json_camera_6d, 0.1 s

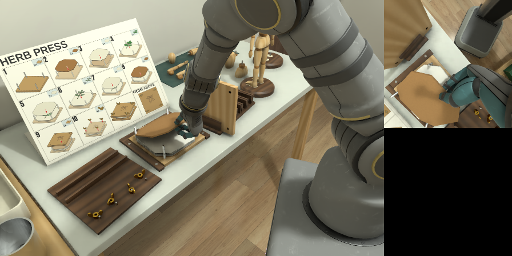R -35 -8 821, -59 7 80, 44 86 25, 0, tips 13 33 104, 18 45 105, 3 44 105. Base. Camera 586, -2 -79 -61
{"arm": {"position": [-0.035, -0.008, 0.821], "rotation": [0.675, -0.506, 0.537, 0.443, 0.860, 0.253], "gripper": 0.000, "thumb": [0.013, 0.033, 0.104], "index": [0.018, 0.045, 0.105], "middle": [0.003, 0.044, 0.105]}, "base": [0.000, 0.000, 0.000]}

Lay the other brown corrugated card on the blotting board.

{"arm": {"position": [-0.031, 0.009, 0.831], "rotation": [0.675, -0.506, 0.538, 0.444, 0.860, 0.252], "gripper": 0.000, "thumb": [0.013, 0.047, 0.098], "index": [0.017, 0.036, 0.101], "middle": [0.003, 0.039, 0.102]}, "base": [0.000, 0.000, 0.000]}
